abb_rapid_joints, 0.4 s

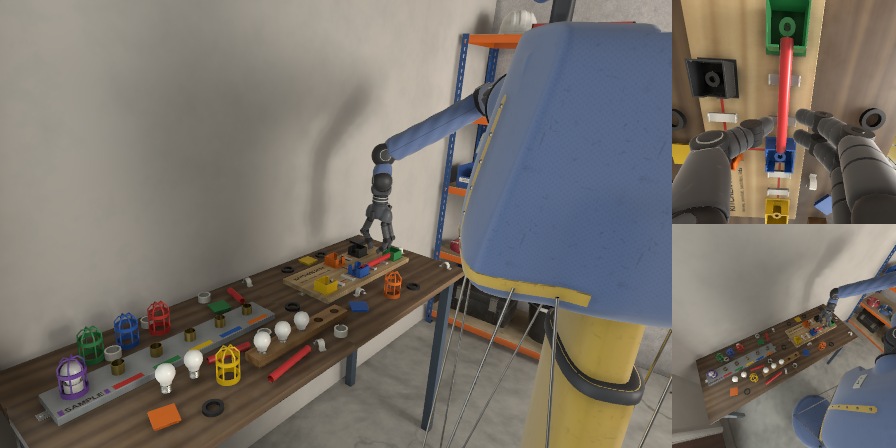R joints 57 92 -89 112 -59 -11 -46, 438 -678 105, 1 -1 -100, -89 45 -1, 27, tips 0 -25 176, 15 24 178, -15 24 178. Torso joints 911. Base. Camera 239 964 744, 21 -92 -32, -97 -23 5
MoveAbsJ [57.3,91.5,-89.3,111.6,-59.2,-11.3,-45.9], vmax, fine, tool0;
g_MoveTo 26.6;
Set_thumb [0.0,-25.3,175.9];
Set_index [15.2,24.0,177.8];
Set_middle [-15.2,23.7,177.6];
Set_torso [911.1];
Set_base [0.0,0.0,0.0];

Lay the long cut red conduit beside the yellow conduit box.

MoveAbsJ [60.1,85.3,-86.4,118.9,-67.9,-14.7,-33.7], vmax, fine, tool0;
g_MoveTo 28.5;
Set_thumb [0.0,-26.4,175.9];
Set_index [15.2,23.8,177.7];
Set_middle [-15.2,24.1,177.5];
Set_base [0.1,-0.2,0.0];
